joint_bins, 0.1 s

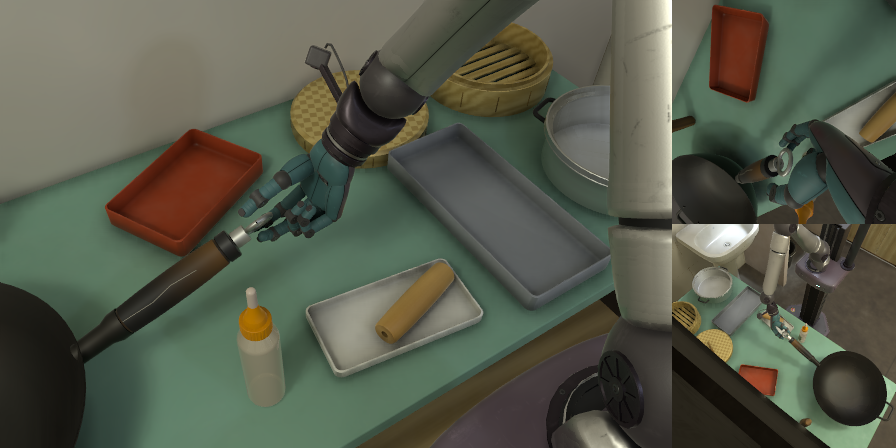R joints 23 43 19 108 43 35 35, 513 111 1050, 0 95 -32, 25 -31 -92, 56, tips 15 12 124, 24 83 125, 6 83 125, -10 40 66, -22 39 60. Torso joints 839. Base. Camera 13 307 1620, 57 -36 -74, -52 -85 1

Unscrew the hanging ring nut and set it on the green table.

120 134 120 115 122 152 158 149 128 128 128 128 128 128 128 128 128 128 128 128 128 128 128 128 128 128 128
